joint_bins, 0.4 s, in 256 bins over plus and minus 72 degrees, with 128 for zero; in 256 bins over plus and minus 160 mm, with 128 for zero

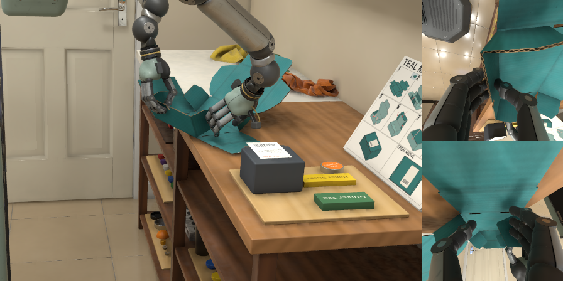R joints 82 29 -122 67 -38 44 -64, 550 -120 927, -26 59 -77, -92 -40 0, 60, tips 0 -40 145, 23 38 147, 0 38 146, -23 39 146. L joints 66 30 -98 119 -64 -38 0, 394 19 935, 20 -25 -95, 96 23 14, 0, tips 0 10 144, 23 -7 145, 0 -5 145, -23 -4 145. Torso joints 886. Base. Camera 72 -1895 1489, 23 92 -32, 97 -22 5

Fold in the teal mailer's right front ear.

130 121 125 136 126 126 123 122 128 128 128 128 128 128 128 128 128 128 128 129 127 124 128 128 121 121 149 0 128 128 128 128 128 128 128 128 128 128 128 128 128 128 128 128
